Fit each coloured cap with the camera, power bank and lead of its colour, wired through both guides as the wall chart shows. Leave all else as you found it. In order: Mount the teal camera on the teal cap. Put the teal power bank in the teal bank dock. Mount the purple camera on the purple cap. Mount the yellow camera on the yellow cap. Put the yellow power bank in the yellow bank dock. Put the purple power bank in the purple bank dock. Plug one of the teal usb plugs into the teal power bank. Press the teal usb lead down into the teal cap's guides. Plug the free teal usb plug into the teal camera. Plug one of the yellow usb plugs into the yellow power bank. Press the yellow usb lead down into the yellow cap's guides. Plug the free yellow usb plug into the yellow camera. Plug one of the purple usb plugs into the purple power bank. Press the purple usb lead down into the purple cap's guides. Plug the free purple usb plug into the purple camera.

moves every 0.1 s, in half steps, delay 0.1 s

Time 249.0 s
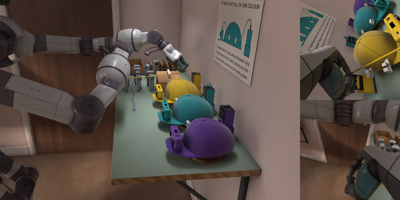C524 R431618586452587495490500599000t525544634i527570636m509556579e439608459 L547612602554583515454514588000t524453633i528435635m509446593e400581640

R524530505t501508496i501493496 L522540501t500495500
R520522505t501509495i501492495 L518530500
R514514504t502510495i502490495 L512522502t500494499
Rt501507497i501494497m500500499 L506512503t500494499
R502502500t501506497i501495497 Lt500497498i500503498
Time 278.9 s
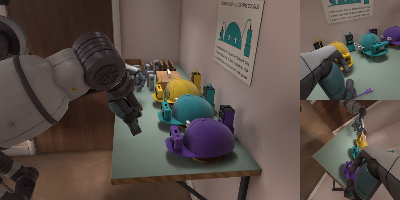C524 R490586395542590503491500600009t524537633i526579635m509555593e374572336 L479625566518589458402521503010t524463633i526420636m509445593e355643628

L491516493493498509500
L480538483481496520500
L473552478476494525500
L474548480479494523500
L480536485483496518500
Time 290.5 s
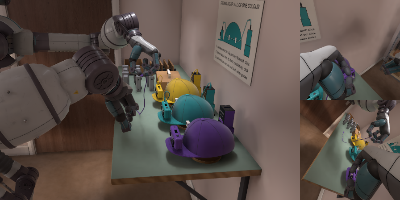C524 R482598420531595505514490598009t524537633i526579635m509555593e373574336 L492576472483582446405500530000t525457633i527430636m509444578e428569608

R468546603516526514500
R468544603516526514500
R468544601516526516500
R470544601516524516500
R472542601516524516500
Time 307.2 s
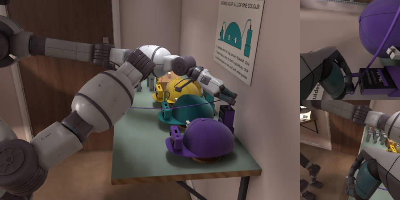C524 R458606472457590496490500600000t525543634i527570636m509556578e417604377 L581605479582558504480521596000t524450633i528435635m509446585e440576565

L502514500500478500500m500500496e499508494
L504520503m500500497
L503524504m500499497
L503528504
Lm500499499
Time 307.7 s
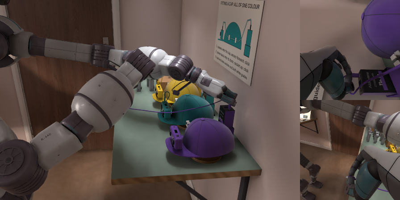C524 R458606472457590496490500600000t525543634i527570636m509556578e417604377 L581605479581558513469522593000t525450633i529435635m509445579e440577564

hold
hold
hold
L503516504502500500500
L502508502
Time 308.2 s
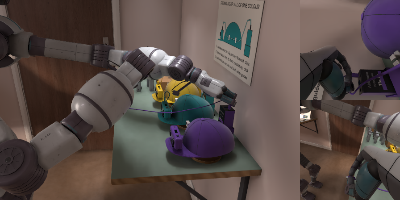C524 R458606472457590496490500600000t525543634i527570636m509556578e417604377 L581606480581558513469522593000t525449633i529435635m509445579e440577564

L502504502t501497498i500504497m500500503
L500500502500500498500t500505499i499496499m500502508
Lt500510501i498490500m500501509
Lt500511501i498488501m500500508
L500498500t500510502i497490501m499499507
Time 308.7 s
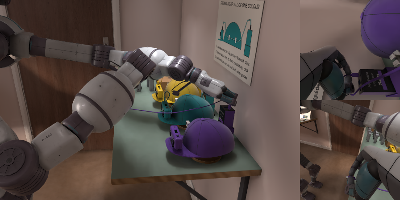C524 R459606472457590496490500600000t525543634i527570636m509556578e417604378 L581606480581557513469522593000t524457633i528429634m509446588e440578566

Lt500506501i497491502
Li497491502
Lm500500501
Li499498501
Lt500498500i500503500
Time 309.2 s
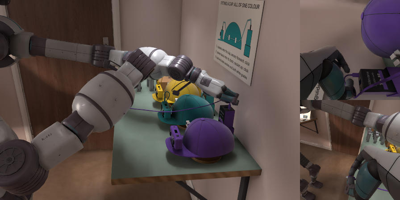C524 R459606472457590496490500600000t525543634i527570636m509556578e417604377 L581605479581557513469522593010t524463633i526419636m508445593e440577565

Li501504500
Lt500497500
hold
L498500500
L484494498
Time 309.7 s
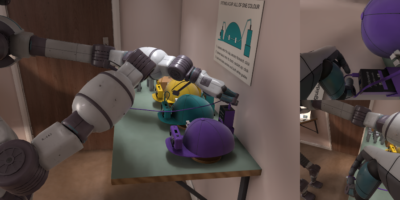C524 R459606472457590496490500600000t525543634i527570636m509556578e417604377 L581605480581557513469522593005t524460634i527423636m508445593e440577565

R498500500 L468486498500500502500
R490502497 L454480498499500506500
R480506495500500502500 L451480502498498512500
R463510489499500504500 L447482503495494524500
R450516483499500506500 L445484507494492533500t500501500i500502500e501470526
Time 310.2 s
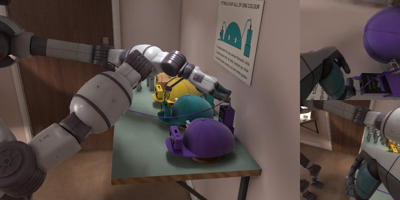C524 R455607471456589496490500600000t525543634i527570636m509556578e415605375 L570602480576564514466521592005t524460633i527423636m508445593e438578573

R440518480499500506500 L442484508493492537500t500497500i500506500e501466522
R440518480499500506500 L442488508493492537500e502470518
R450520483 L455502508494492531500t500496500i501506500
R463524487499500504500 L471522506497494524500t500496500i501506500
R483528492 L490544503i501506500
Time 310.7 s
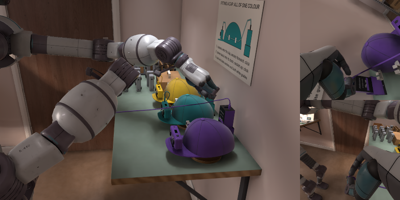C524 R442612467453588495490500600000t525543634i527570636m509556578e405607367 L557602482556582514455515588000t524456634i527431636m508445593e438573578

R496532497 L504554501t500496500
R510536503500500502500 L514558502500500502500t500496499i500503499
R518536504 L520550503t500496499i501505498
R524534505 L524548503t500495500
R524530505t502508496i501493496 L524542503
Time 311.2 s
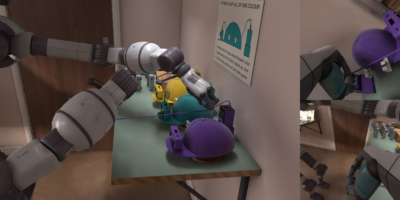C524 R444620467451587495490500600000t525543634i527570636m509556578e404611368 L560615482553583514455514588000t524452634i528436636m508445593e438579575

R520522505t502509496i502492496 L520532503t500495500i500503499
R516516502t502508496i501493496 L512522502t500494499
Rt502509496i502492496 L506512499t500494499
Rt502510495i501491495 Lt501497498i501503498
Rt502507496i501494497 Lt501494496i501507496m500500498
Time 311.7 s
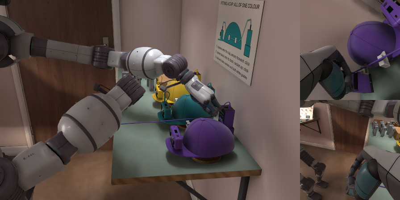C524 R447624467451587495490500600000t525544634i527570636m509556578e405612370 L563619482554583514455514588000t523450635i528435637m508445593e438581572

Rt502506497i501495497 Lt502490493i502510493m500501496
Lt502487492i502513492
Rt501506497 Lt502488493m500500496
Li502512493m500500496
Lm500500496
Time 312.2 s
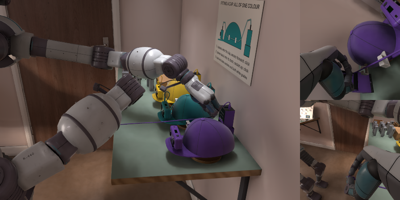C524 R447624467451587495490500600000t525544634i527570636m509556578e405612370 L563619483554583514455514588000t524449633i531436635m508446587e438581572

Lm500500496
Ri501494497 Lm500500496
Rt501507496 Lm500500496
Rt501509496i501492496 Lm500500496
Rt501510495i501491495 Lm500499497
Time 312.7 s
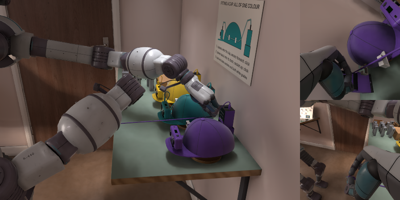C524 R447624467451587495490500600000t525544633i527570636m509556578e405612370 L563620483554583514455514588000t523449633i529436635m508446581e438581572

Rt502511495i502490495
Rt502512494i502489494 Lm500498499
Rt503512494
hold
hold
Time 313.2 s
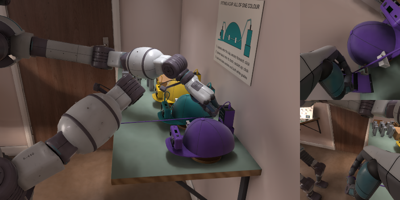C524 R447624467451587495490500600000t524544633i527570636m509556578e405612370 L563619483554583514455514588000t523449633i529436635m508444579e438581572

hold
hold
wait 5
Rt502510495i502491495
Rt502506497i501494497
hold
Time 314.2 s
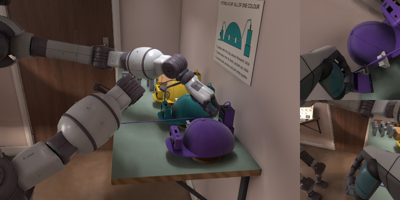C524 R447624467451587495490500600000t524544633i527570636m509556578e405612370 L563619483554583514455514588000t523449633i529436635m508444579e438581572

hold
Rt501507496i501493496
Rt502508496i502492496
Rt502509496i502491495
Rt502508497i502493496
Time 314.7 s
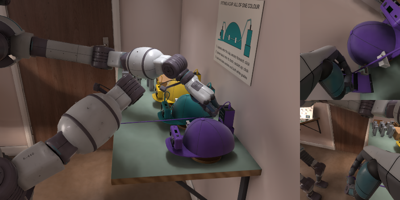C524 R447624467451587495490500600000t525544633i528570636m509556578e405612370 L563619483554583514455514588000t523449633i529436635m508444579e438581572

Rt502507497i501493496
Rt502508496i501492495
Rt502509496i501491495
Rt502511495i502490494
Rt501509496i501492496
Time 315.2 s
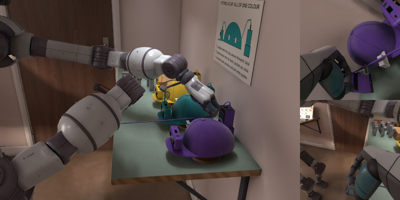C524 R447624467451587495490500600000t525544634i527570636m509556578e405612370 L563619483554583514455514588000t523449633i529436635m508444579e438581572

Rt501506497i501494497
Rt501507496i501493496
Rt501506497i501494497
hold
hold
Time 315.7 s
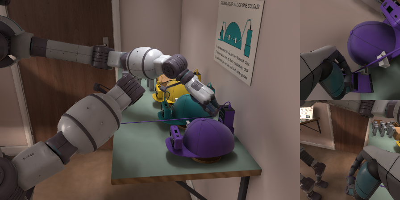C524 R447624467451587495490500600000t525544633i527570636m509556578e405612370 L563619483554583514455514588000t523449633i529436635m508444579e438581572

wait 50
R506508503 L502510498
R513514506 L502520498500500502500e501500494
R516520504500500502500 L503526496
R516520500 L504520499
R512520498 L500518498
